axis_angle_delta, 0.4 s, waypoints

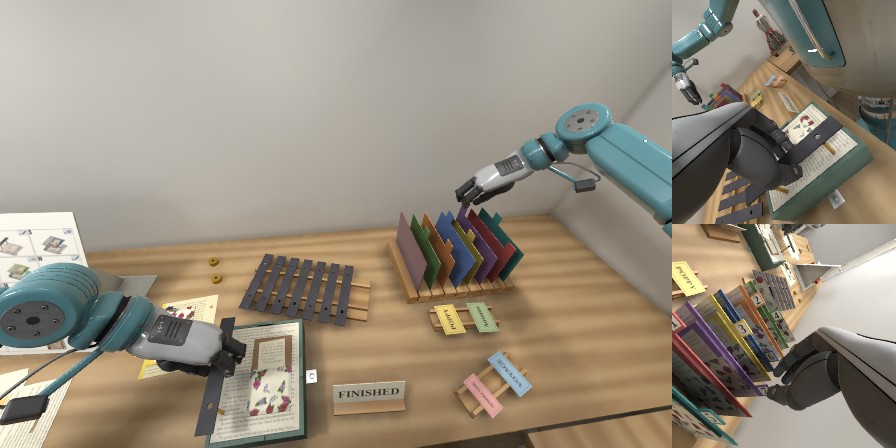R 566 -395 190, 35 -2 -94, -1 100 -2, 13, tips 15 33 125, 21 61 125, 4 61 125. L 293 162 127, -4 -5 -100, 4 100 -5, 20, tips 15 -29 124, 21 -64 126, 4 -64 125. Base. Head -7 44. Camera 156 -10 551, 72 -9 -69, -13 -99 0

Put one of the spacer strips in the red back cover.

right position: 0.0 0.0 0.0; thumb: 0.0 0.0 0.0; index: 0.0 0.0 0.0; middle: 0.0 0.0 0.0
left position: 0.0 0.0 -0.5; gripper: 0.6; thumb: 0.0 -0.6 -0.1; index: 0.0 0.4 0.0; middle: 0.0 0.2 0.0
base: -0.1 0.0 0.0
